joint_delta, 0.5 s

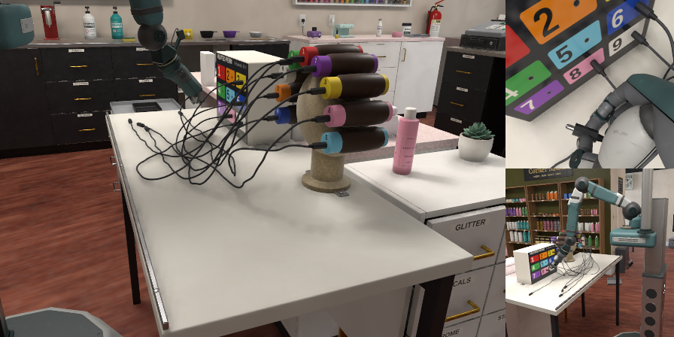R joints -21 55 115 -22 96, 549 224 102, 23 73 -64, 52 -65 -55, 1, tips 19 34 106, 18 56 108, 6 45 63. Torso joints 787. Camera 254 -1036 370, 34 87 -36, 93 -36 2

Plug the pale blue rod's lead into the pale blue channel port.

R561474489624645499t501512494i503488492m500500500
